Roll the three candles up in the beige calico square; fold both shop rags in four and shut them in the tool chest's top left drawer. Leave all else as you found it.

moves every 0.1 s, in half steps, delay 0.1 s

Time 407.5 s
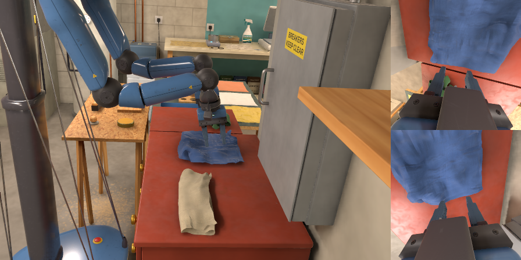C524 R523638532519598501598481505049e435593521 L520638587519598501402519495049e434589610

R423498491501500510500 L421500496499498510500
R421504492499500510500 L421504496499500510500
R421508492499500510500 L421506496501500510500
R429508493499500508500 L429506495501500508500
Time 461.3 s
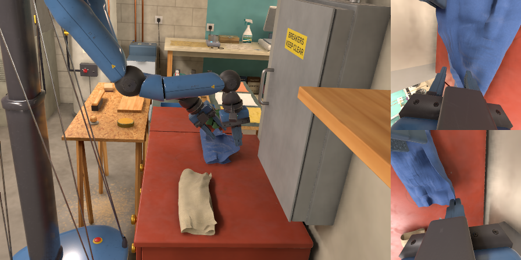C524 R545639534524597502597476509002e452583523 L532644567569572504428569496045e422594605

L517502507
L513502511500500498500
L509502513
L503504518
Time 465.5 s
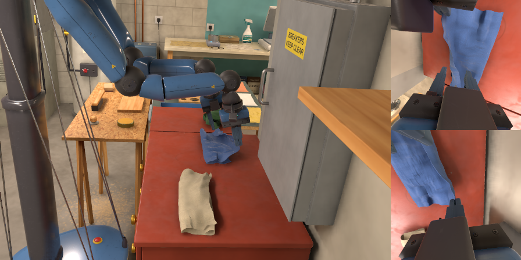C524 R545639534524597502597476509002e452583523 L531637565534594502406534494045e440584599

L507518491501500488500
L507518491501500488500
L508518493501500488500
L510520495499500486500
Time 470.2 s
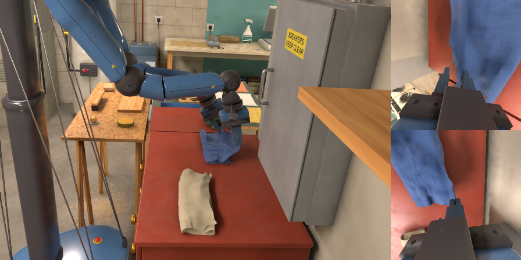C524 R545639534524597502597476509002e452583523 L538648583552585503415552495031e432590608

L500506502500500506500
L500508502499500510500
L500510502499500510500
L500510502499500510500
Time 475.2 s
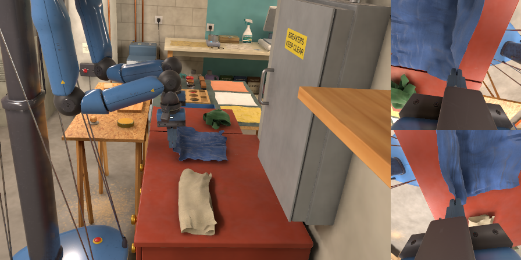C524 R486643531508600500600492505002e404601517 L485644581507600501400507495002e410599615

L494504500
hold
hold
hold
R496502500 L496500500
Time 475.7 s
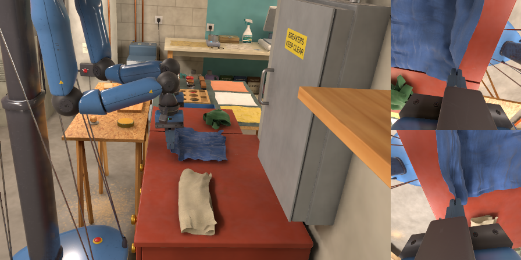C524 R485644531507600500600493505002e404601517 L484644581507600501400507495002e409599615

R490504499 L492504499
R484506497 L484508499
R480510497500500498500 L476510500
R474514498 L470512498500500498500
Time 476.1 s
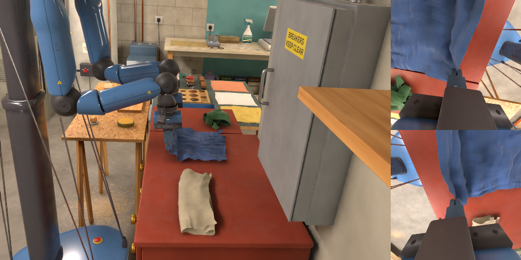C524 R483645530507600500600493505002e400601516 L481645581507600501400507495002e406600616

R468514496500500498500 L466514498
R466514496 L462516499500500498500
R468514496500502496500 L464512497
R470510496 L468510498500500498500
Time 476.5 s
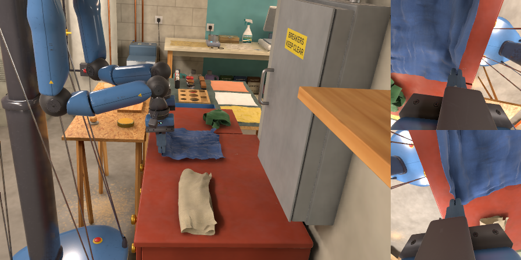C524 R476649530509600500599491505002e392601514 L474649580509600501401509495002e399601619

R474508498 L474508500
R482506499 L480508499
R490504499 L488504499
hold
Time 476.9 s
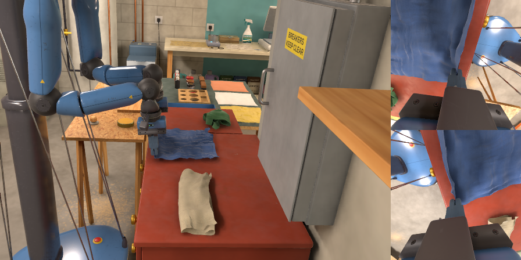C524 R471650529510599500599490505002e388600513 L469650580510600501401510495002e396601621

hold
L500500500
hold
hold
R504496502 L504496500
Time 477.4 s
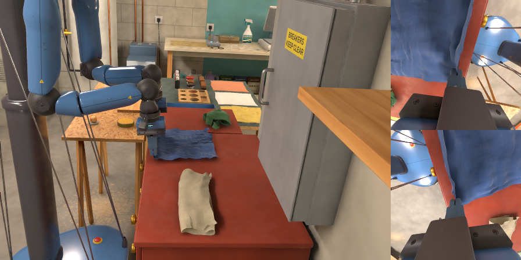C524 R471651529510599500599490505002e387600513 L468650580509600501401509495002e395601621

R510490501500498500500 L508490501
R518482503 L516482503500498500500
R525476506500500502500 L524476504500498502500
R533470508500498504500 L532470506500498504500
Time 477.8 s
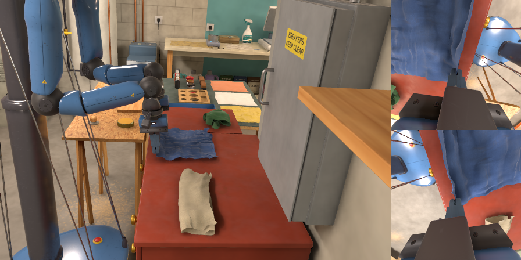C524 R474648530510600500599490505002e390600514 L471648581509600501401509494002e397601620

R539468507500498504500 L537466507498498504500
R541468507 L541466507
R543468509500498502500 L541470507
R545470509500498500500 L541472507502498500500
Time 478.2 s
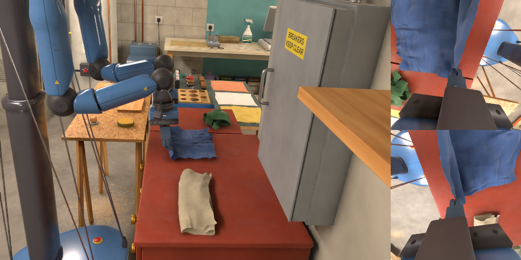C524 R482641531508600500599492506002e400601516 L479641582507600500401507493002e404600617

R545474509 L543474509
R545476509 L545474509500498500500
R547478509500498498500 L545476507
R547484509500498500500 L545484507
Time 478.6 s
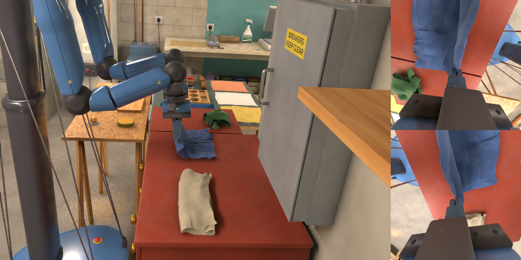C524 R493635533508600500599492507002e412600518 L489635584507600500401507491002e413598614

R547494509 L545494507
R547504509498500504500 L545504507500498504500
R547512507498500506500 L545512507500498506500
R547516507500500506500 L547516507498500506500
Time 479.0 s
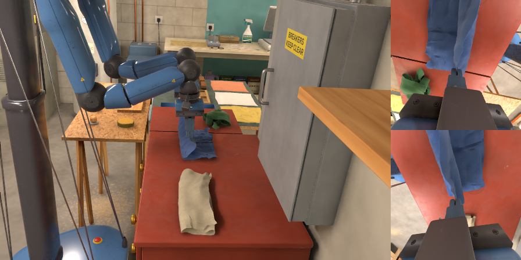C524 R504635535505600500600495508002e426597521 L500635585504600501401505491002e424594611

R547520507500500506500 L545520507498500506500
R545524509500500506500 L543524507500500506500
R541526507500500506500 L541526507500500506500
R538530505499500508500 L536530503499500508500
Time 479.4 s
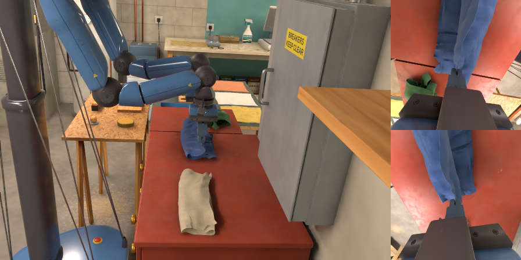C524 R513640537500600500600500508002e434594522 L509640587500600500400500491002e432591610

R536532505499500508500 L534532504499500508500
R530530506500500506500 L530530504500500506500
R526528504500500504500 L524526502500500504500
R518520503 L516518501
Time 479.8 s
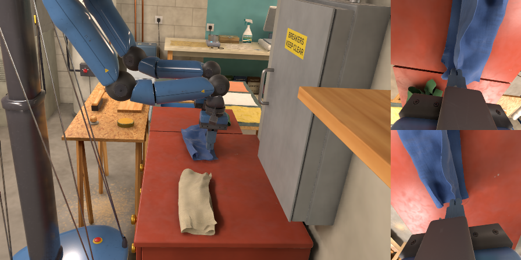C524 R521647538495600500600505508002e444588524 L516647588494600500401494491002e442585609

R510510501500500502500 L510510501500500502500
L504504502
hold
hold
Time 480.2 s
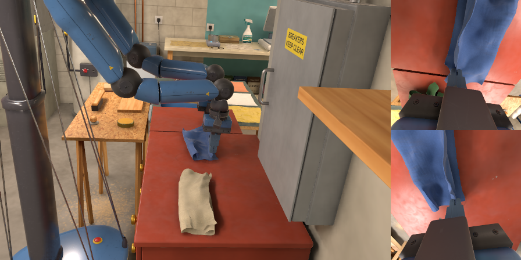C524 R523649538493600500599507508002e448586524 L518649588493600500401493491002e446582609

R500500500
hold
hold
R500500500 L500502500
R502504500 L502504500
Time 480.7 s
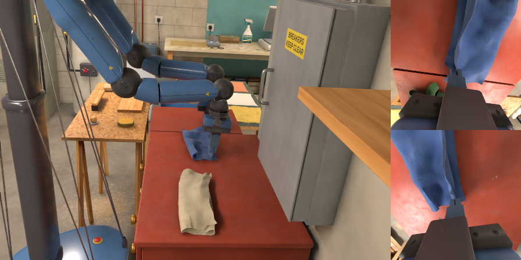C524 R523649538493600500599507508002e448586524 L518649588493600500401493491002e446582609

R504508500500500502500 L504508500498500502500
R504510500 L504510500
R504512502 L506512502
R504514502500500502500 L506512502500500502500
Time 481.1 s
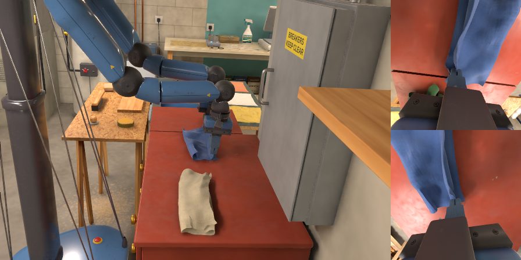C524 R524651538492600500599508508002e450585525 L519651588492600499401492491002e447581608

R504508500 L504508500
R502504500 L502504500
L500502500
hold
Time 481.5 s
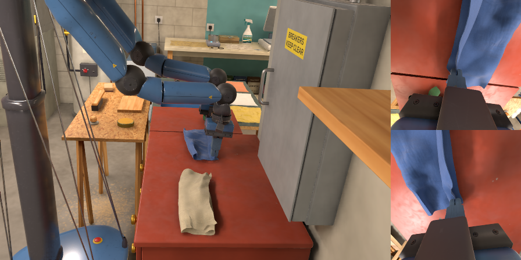C524 R525653538491600500599509508002e452583525 L520653588491600499401491491002e449579608

hold
hold
R500500498500500500518 L500500500500500500518
hold
R500500500
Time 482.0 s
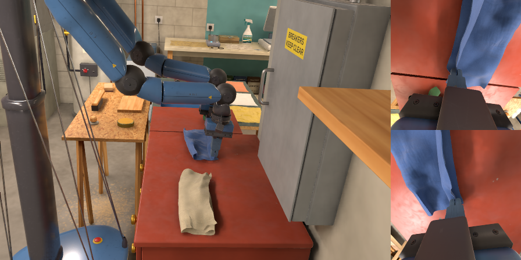C524 R525653538492600500599508508002e451583525 L520653588491600499401491491002e449579608

hold
hold
hold
hold
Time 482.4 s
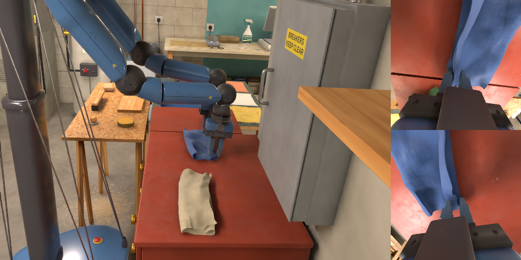C524 R525653538492600500599508508020e452583525 L520653588491600499401491491020e449579608

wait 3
R504498500500500498500 L504498500500500498500
R512496501500500494505 L510496501502500494505
R520492503499500488500 L520492503501500488500
R526486504501500484510 L526486502501500484510
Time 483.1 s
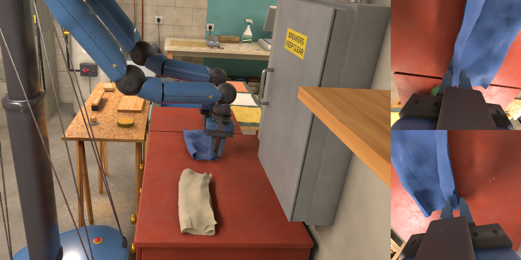C524 R527653538495600499600505508020e452583525 L522652588494600500401494491020e449579608

R522478502501500482500 L522478502501500482500
R516470501501500480507 L516472501501500480503
R502468502501500484500 L504468502501500484500
R488466501501500490504 L490466501501500490504
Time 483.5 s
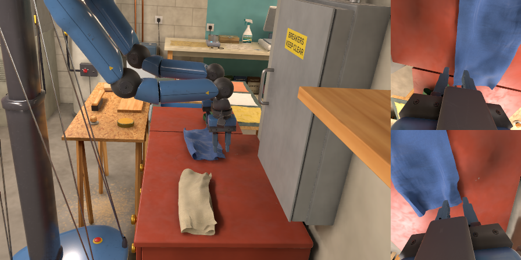C524 R531647539509600500599491508033e448586525 L526647589508600500401508491033e445582609

R478466502502500494500 L478466500500500494500
R472466502500500496500 L474468500500500496500
R474470500 L476470500
R478476500500500498503 L480474499500500498503
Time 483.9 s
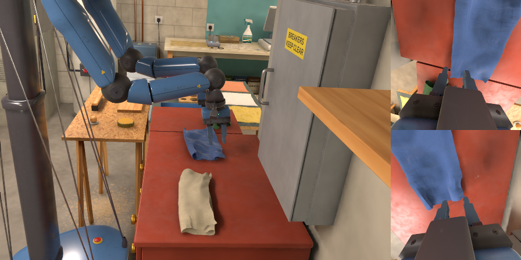C524 R526640539513599500599487508037e441590524 L522640589513599501401513491037e438587610

R484484501 L486484501
R490490501 L492490501
R496494500 L496494500
hold
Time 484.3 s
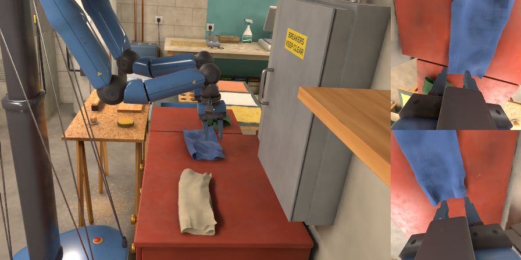C524 R523636539514599500599486508040e438592523 L519636589514599500401514491040e435589611

hold
hold
R498504500500498502497
R496510502500498504494
R492518503500498506500
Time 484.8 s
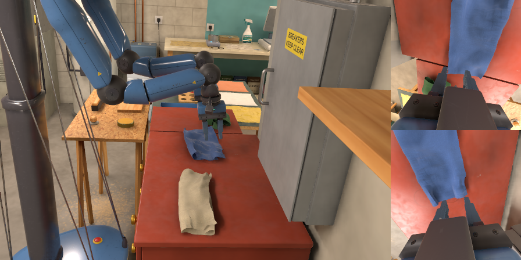C524 R523637539513599501599487509040e438592523 L519636589513599500401513491040e435589611

R488526505498498506488
R486532507499498508500
R485536509499496510500
R486538507499496510500
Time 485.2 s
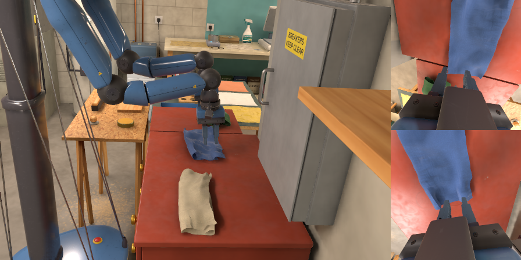C524 R520644541507600500599493510028e438591524 L519636589513599500401513491040e435589611

R488540505501496508500
R492536505500498506500
R494530502500498504497
R496520502500498502497
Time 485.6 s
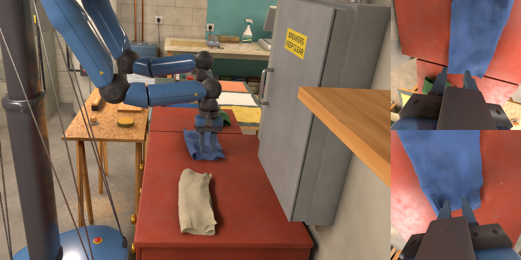C524 R518651542502600500599498513028e439591525 L519636589513599500401513491040e435589611

R496514500
hold
R498502500500500502500
hold
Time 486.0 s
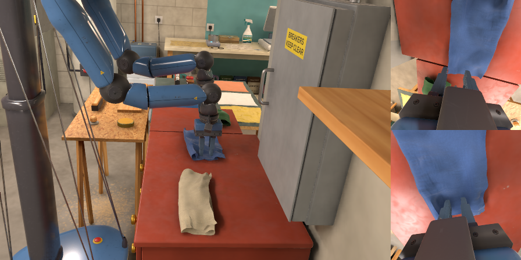C524 R518655542501600500599499514025e439591525 L519636589513599500401513491040e435589611

hold
hold
hold
hold
R500502500
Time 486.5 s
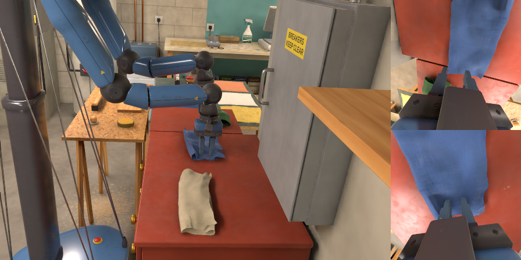C524 R518655542500600500599500514025e440591525 L519636589513599500401513491040e435589611

R500504500
R500504500
R500504500
R500504500
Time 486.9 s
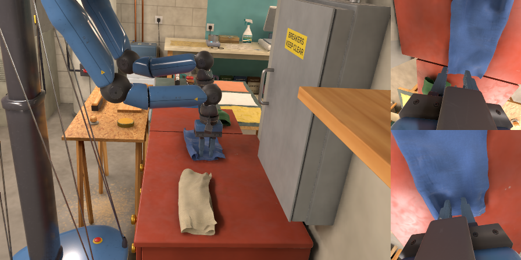C524 R518656542500600500599500514025e440591525 L519636589513599500401513491040e435589611

R498504500500500500509
R494506498
R490506499500500500517
R488506499
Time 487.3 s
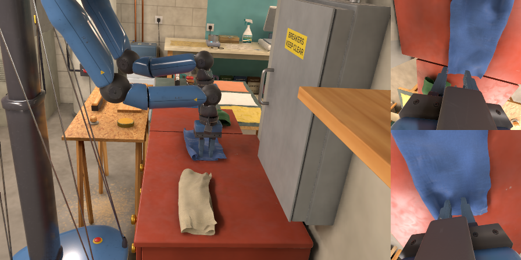C524 R517656542500600500599500514025e440591525 L519636589513599500401513491040e435589611

R486506499500500500524
R488504499
R488504497500500502509
R490506497
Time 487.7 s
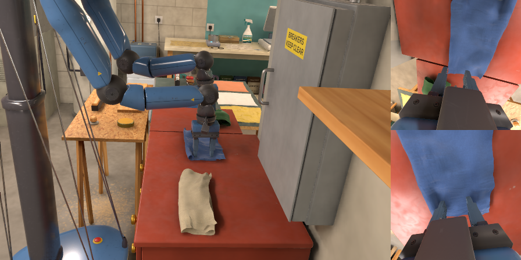C524 R515656542501600500599499514055e437592524 L519636589513599500401513491040e435589611

R488506499500500500509
R486504499
R486506497500500502509
R488506497
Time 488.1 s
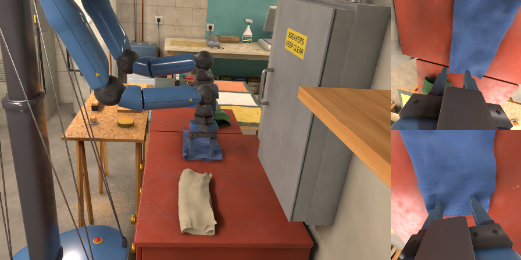C524 R513656542500600500599500514073e435593524 L519636589513599500401513491040e435589611

R488504497500500500509
R488506499
R490506499500500500508
R488504497
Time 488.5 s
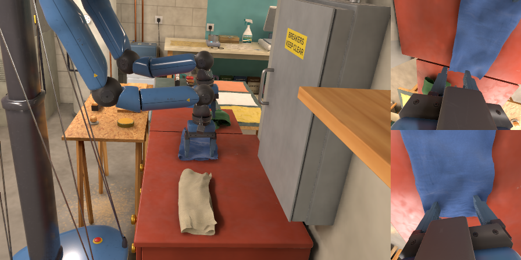C524 R511656541500600500599500514089e433594523 L519636589513599500401513491040e435589611

R490504497
hold
hold
R498500498 L500498498500496500500
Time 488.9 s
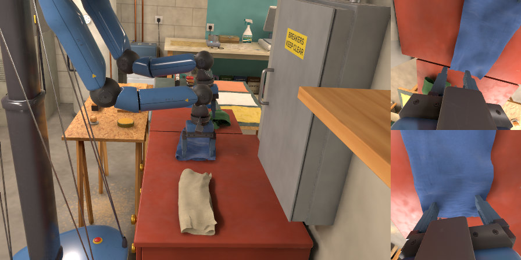C524 R510656541500600500599500514089e432594523 L519636589513599500401513491040e435589611

R498492498500500500497 L498498498500492500503
R498480498500500498500 L494496496498484500500
R500468496500500498493 L492496495498478500505
R499462492502500496500 L491494493496472498500
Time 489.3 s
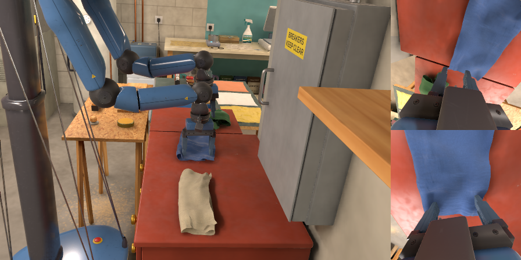C524 R510652540501600500599499514083e431595523 L518636588513599501403513479040e435589610

R499460488502502496495 L489494491496468498507
R497464484500502496500 L489496487496466500500
R497468482500502494494 L493496484494466500500
R497472480502502494500 L493496484494466500500
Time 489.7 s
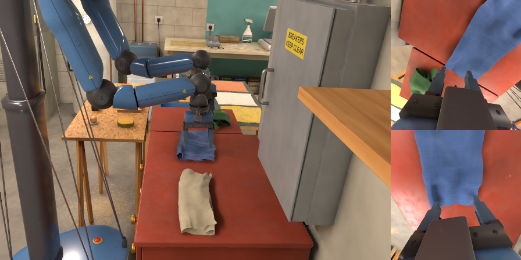C524 R509645538504600500599496513072e430595522 L516635586514599501410513458047e433590610

R498474478502502494494 L491496485496466500503
R496474476499504492500 L491496485496466498500
R494476478499504492495 L493498484496468498500
R496476478502502494500 L491498483494468500500
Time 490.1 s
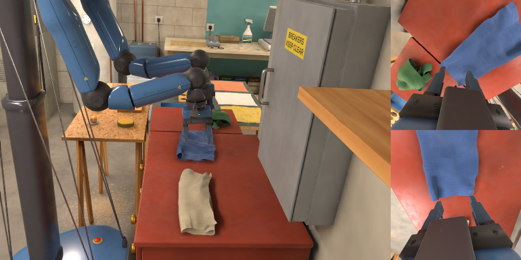C524 R509638532511599501599489510061e425597520 L514634582514599501426511433050e432590608

R496476478502502494495 L491498483494466500503
R494482478500502494500 L493500482496466500500
R493486480500502494496 L493500480496466500500
R493488480500502494500 L490500479496466500500
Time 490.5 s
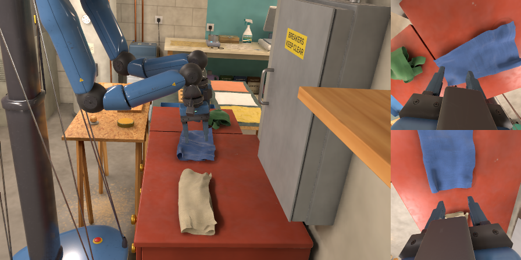C524 R508634528515599501598485509052e422598518 L513634578514599501446508416053e432590607

R491490481500502494496 L490502479496468500504
R489490481502502496500 L492502478494468500500
R491490483502502496496 L492502476494466500500
R491490483500502494500 L490502477496466500500
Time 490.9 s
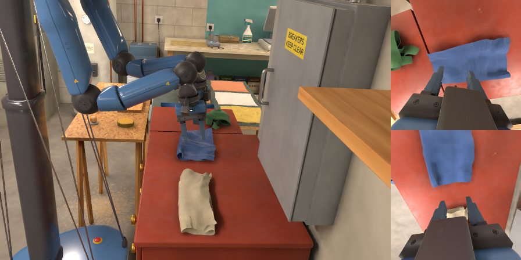C524 R506632524519598502598481507044e419599517 L511635574513599500466505406057e432590606

R491490483500502494497 L490502479496468500500
R493490482502502494500 L493500480496470500500
R493494486 L495500484496474500503
R495496490500502498500 L495500488496482500500
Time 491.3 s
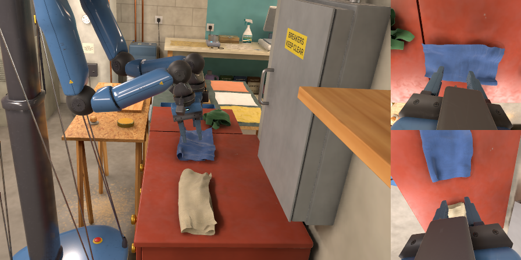C524 R504630520523597502597477506041e415599516 L509635569513599501490502401057e431590604

R498496494 L497500492498490502500
hold
L500500500500498500500
R500500500
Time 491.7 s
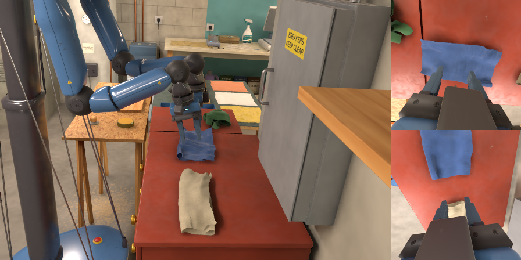C524 R503630519524597501597476505041e414600516 L509635568512599501497501400060e432589603

L498500500
hold
hold
hold
L500504500
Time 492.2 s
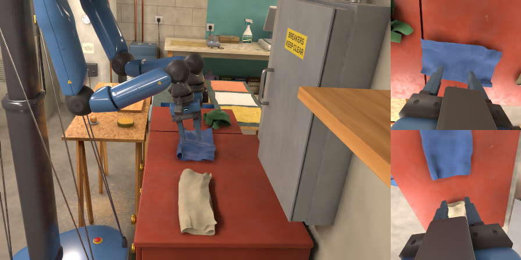C524 R503630519524597501597476505041e414600516 L509635567512599501497501400060e432589603

L500512498500502502500
L502520494498502506500
L503528492498500506500
L503536492501500508500
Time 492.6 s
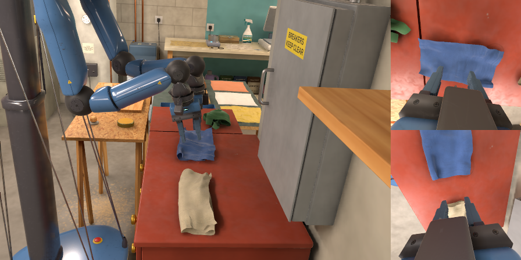C524 R503630519524597501597476505041e414600516 L509638567510600500497500400060e432589603

L501540490501502508500
L501542492499502508500
L502542494498500506500
L500536496500500504500
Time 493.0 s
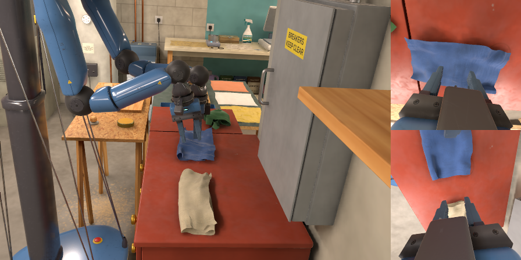C524 R503630519524597501597476505041e414600516 L510648565503600500496500400060e437586601

L498532496500500504500
L500522498
L500514500498500502500
hold
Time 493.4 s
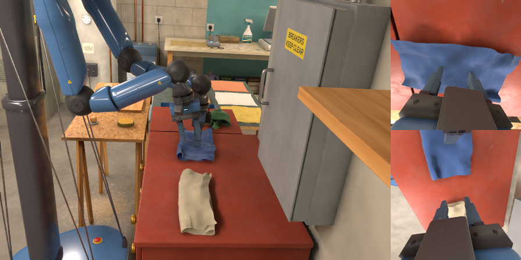C524 R503630519524597501597476505041e414600516 L510654564501600500496500400060e438585600

L500500500500500500500
hold
hold
L500502500
L500504500
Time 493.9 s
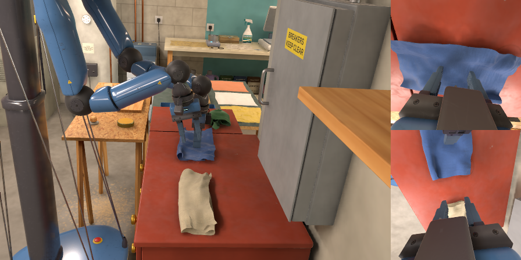C524 R503630519524597501597476505041e414600516 L509655564500600500496500400060e439584600

L500506500
L500506500
L500506500500500500497
L500504500500500500509
